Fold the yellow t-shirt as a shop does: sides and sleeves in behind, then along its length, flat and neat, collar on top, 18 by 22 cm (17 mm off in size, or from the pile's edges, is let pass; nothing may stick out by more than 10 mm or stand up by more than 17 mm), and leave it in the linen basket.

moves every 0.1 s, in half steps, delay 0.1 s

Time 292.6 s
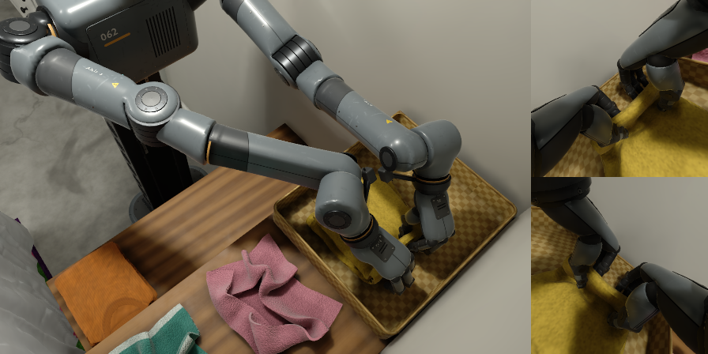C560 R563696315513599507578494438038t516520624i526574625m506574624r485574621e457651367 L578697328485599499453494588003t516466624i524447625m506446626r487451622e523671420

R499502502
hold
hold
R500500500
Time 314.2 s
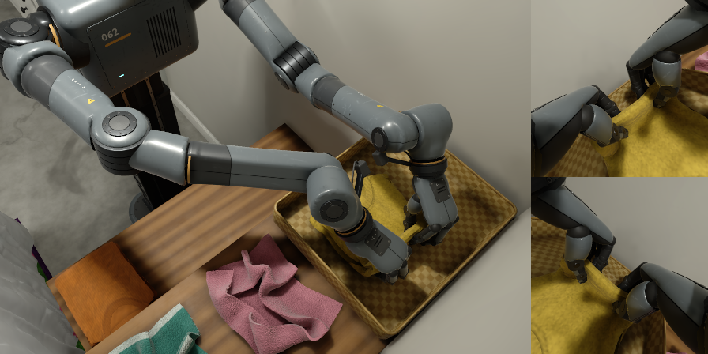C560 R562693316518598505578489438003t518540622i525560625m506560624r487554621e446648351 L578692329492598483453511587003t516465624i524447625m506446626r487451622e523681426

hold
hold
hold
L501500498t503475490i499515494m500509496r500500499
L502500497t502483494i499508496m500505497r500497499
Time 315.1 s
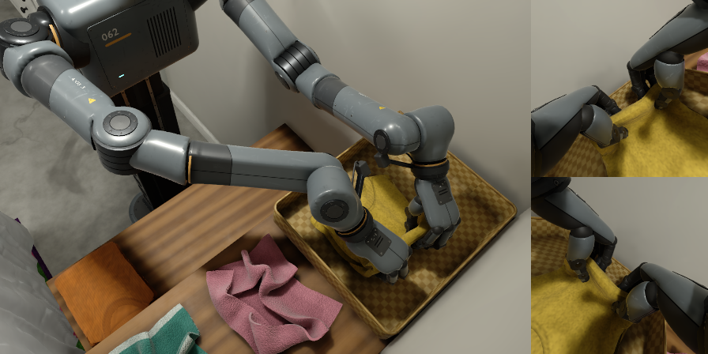C560 R562693316518598505578489438003t518540622i525560625m506560624r487554621e446648351 L579692328492598483453511587007t517465623i525442625m506442625r487445621e523680425

L505500494495500496500t500508500i501491499m500491499r499491500
L505500494t500504500i500497500m500498500r500496500
R499500502502500501500 L503498492496500499500t500507500i501494500m500494500r499493500
L503498492494500498500t500503500i500498501m500498501
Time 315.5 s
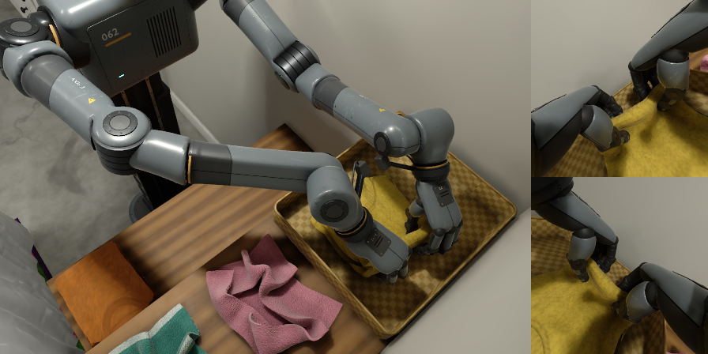C560 R562693316517598506578490438003t518540622i525560625m506560624r487554621e446648351 L580692326494598480453515587021t517472624i525434624m506435624r486436621e523679425

R500498500 L505500494495500496500t500507500i501493500m500492500r499491500
L504500495497500498500t500502500i500498500m500498500r500497500
L502498494497500498500t500507500i501494500m500493500r499494500
L502498494497500498500t500502500i500498500m500498500r500499500
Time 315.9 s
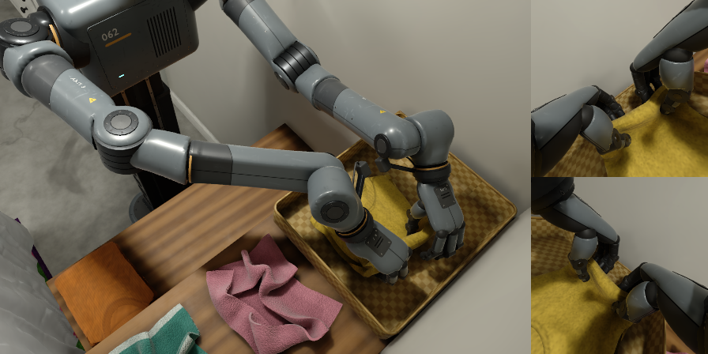C560 R562693316517598506578490438003t518540622i525560625m506560624r487554621e446648351 L581692325495597477453518587032t517477624i526429624m506429625r485429621e523680425

L502498497495500496500t500507500i501493500m500493500r499493500
L501496498t500506500i501494500m500494500r499494500
L500488500497498498500
L499474502
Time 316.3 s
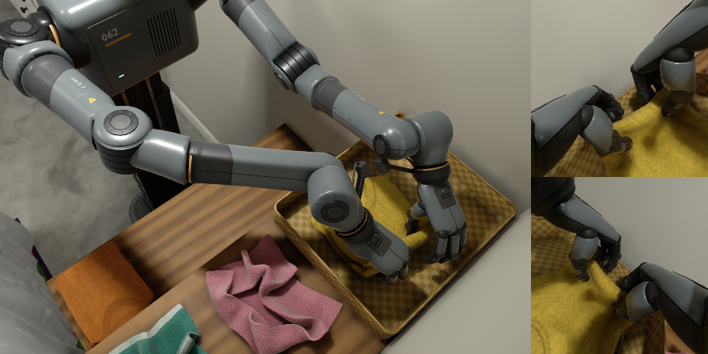C560 R562693316517598506578490438003t518540622i525560625m506560624r487554621e446648351 L582691324497597475454521586045t517484624i526423624m506422625r485422621e523680425

L499464504498496496500
L501458506499496494500
L499458509499496494500
L498456513499494494500
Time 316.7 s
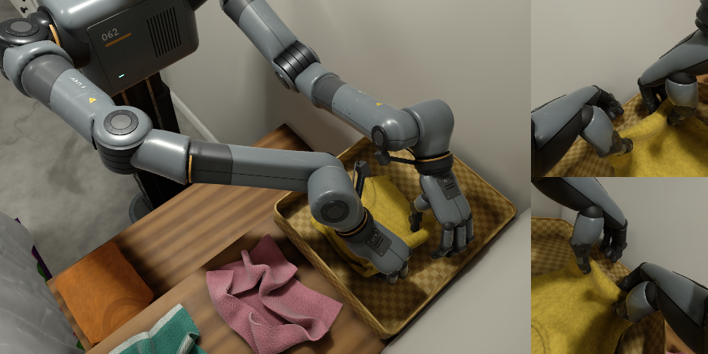C560 R562693316517598506578490438003t518540622i525560625m506560624r487554621e446648352 L582682325501596473452524584048t517485624i526421624m506421625r485421621e523680425

L497460528499492494500
L494462543499492494500
L491468560499492492500
L490472572499494492500
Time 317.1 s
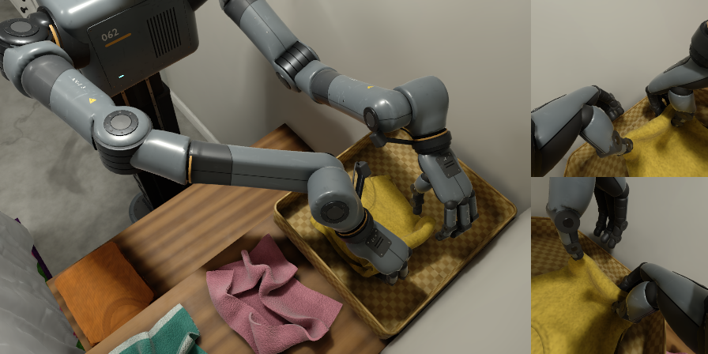C560 R562693316517598506578490438003t518540622i525560625m506560624r487554621e446648351 L580674334508596472448528581048t517485624i526421624m506421625r485421621e524685430

L487480577500494493500
L486488574502492494500
L484496570502492494500
L485500565504494495500
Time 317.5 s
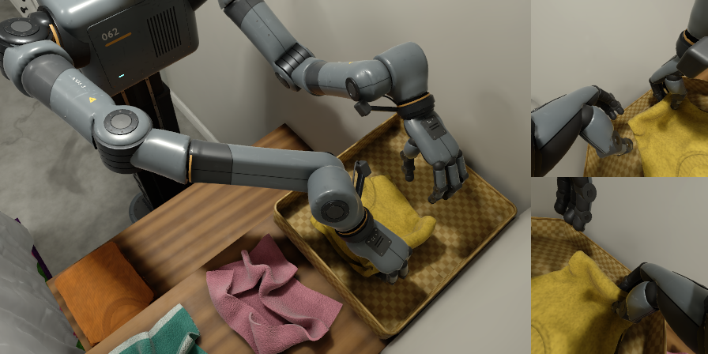C560 R562693316517598506578490438003t518540622i525560625m506560624r487554621e446648352 L578671349515595472445531578048t517485624i526421624m506421625r485421621e523694438

L484500560502496497500
L486500554502496497500
L488500548502496497500
L487500542503496500500
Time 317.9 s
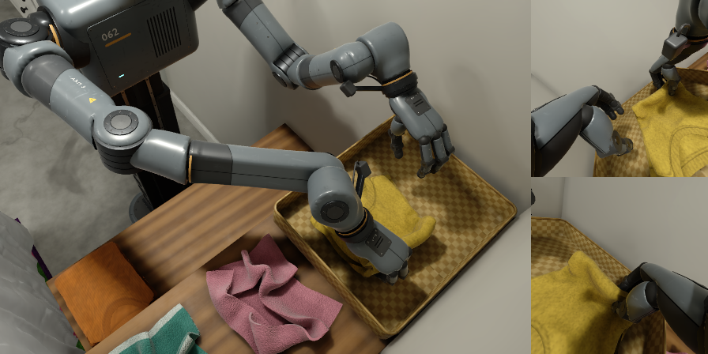C560 R562693316517598506578490438003t518540622i525560625m506560624r487554621e446648352 L575671361518595474444532576048t517485624i526421624m506421625r485421621e522699445

L488500533501496498500
L492500524501498498500
L495500514
hold
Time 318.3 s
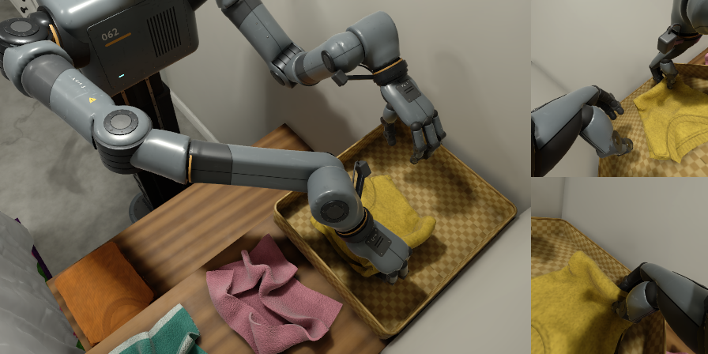C560 R562693316517598506578490438003t518540622i525560625m506560624r487554621e446648352 L573671367520595475443532575048t517485624i526421624m506421625r485421621e521702448

hold
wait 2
L500500500
L501500498
hold
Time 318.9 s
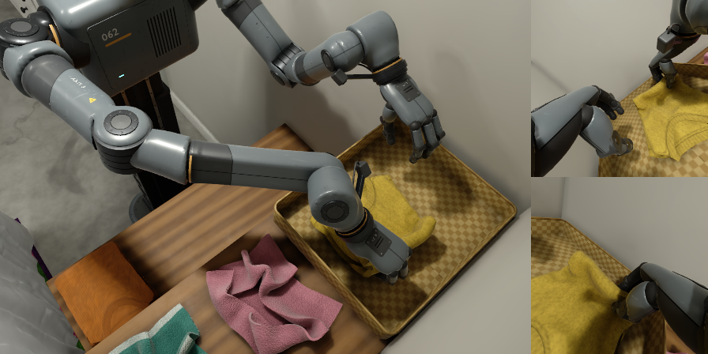C560 R562693316517598506578490438003t518540622i525560625m506560624r487554621e446648351 L573672367519595475442532575048t517485624i526421624m506421625r485421621e521702448

hold
hold
R501500498498500499500t501517493i499486495m500494498
R505498496497500498500t500507497i499492497m500497499r500503500
R505498496496500495500t499494500i500501499m500502500r499508500
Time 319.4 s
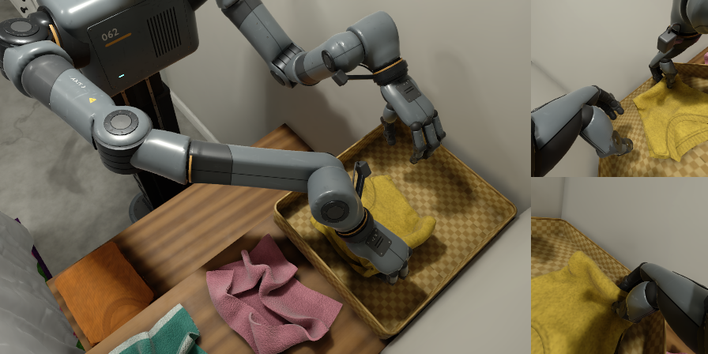C560 R562693316518598505578489438003t518540622i525560625m506560624r487554621e447648352 L573672367519595475442532575048t517485624i526421624m506421625r485421621e521701448

R505498496496500495500t499493501m500501500r499507500
R504500495496500495500t499488501i501507500m500507500r499509500
R504500495495500494500i500505500m500503500r500504500
R504500495495500494500t500490500i501507500m500507500r499507500
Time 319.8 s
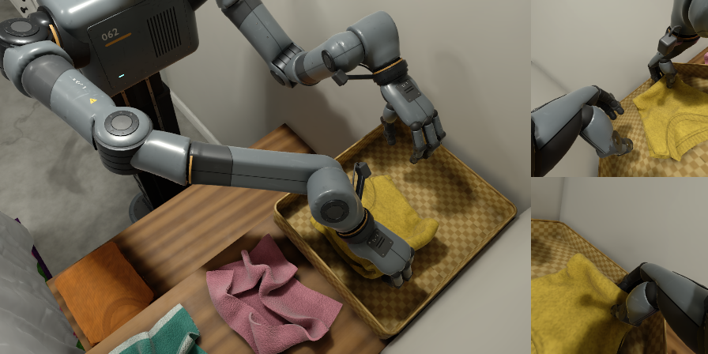C560 R564693315522598502578484439017t517530623i525564624m506564624r486564621e446649351 L573672367519595475442532575048t517485624i526421624m506421625r485421621e521701448

R505498494496500492500t500498500i500502500m500502500r500503500
R505498496494500491500t500495500i501506500m500507500r499507500
R505500496493500493500t500498500i500503500m500503500r500503500
R505500496495500494500t500494500i501507500m500507500r499507500
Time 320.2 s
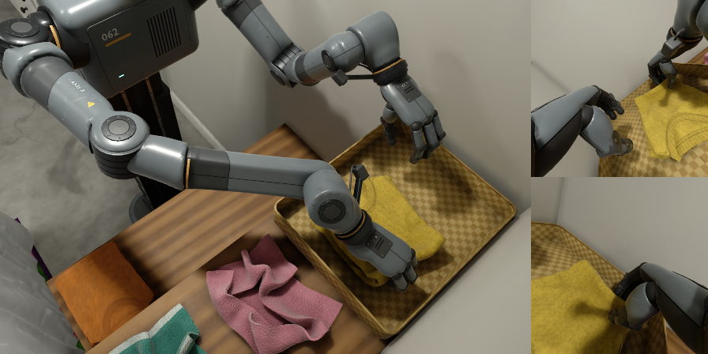C560 R565692314527596498576477440029t516524623i526570624m506570624r485570621e444650349 L573672367519595475442532575048t517485624i526421624m506421625r485421621e521701448

R505498496496500492500t500498500i500502500m500502500r500502500
R502498497493500493500t500494500i501506500m500506500r499506500
R502498497493500493500t500497500i500502500m500502500r500502500
R501498498496500495500t500494500i500505500m500505500r500505500
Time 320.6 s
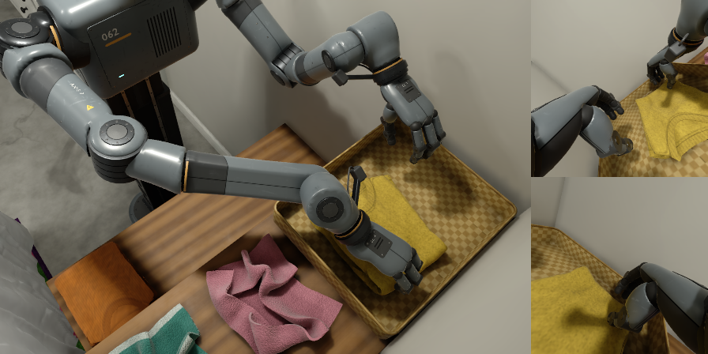C560 R566692313532595494575471441039t516519623i526575625m506575624r485575621e443652348 L573672367519595475442532575048t517485624i526421624m506421625r485421621e521701448

R503498500498500496500
hold
hold
hold
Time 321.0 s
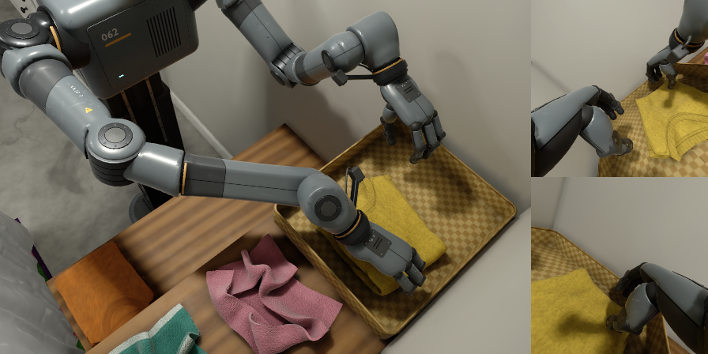C560 R567692312534594492574468441048t516515623i526579625m506579624r485579621e443652348 L573672367519595475442532575048t517485624i526421624m506421625r485421621e521701448

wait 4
R498500499
hold
hold
R500500500
hold
R499496502 L500500500t500501500i500499500r500499500
R496492505 L504502498
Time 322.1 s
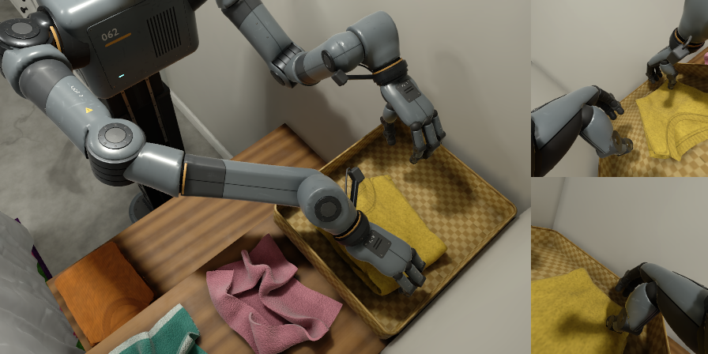C560 R566692312534594492574468441048t516515623i526579625m506579624r485579621e442652348 L573672367519595475442532575048t517485624i526421624m506421625r485421621e521701448

R493484507497502500500i500501500m500501500r500501500 L505504496m500499500r500499500
R490480507498502503500 L506506495i500499500
R486476509498502503500t500499500i500502500m500502500r500502500e488474486 L509508494t500502500i500498500m500498500r500498500
R484474516498502503500i500501500m500501500e484474484 L510510493500502500500
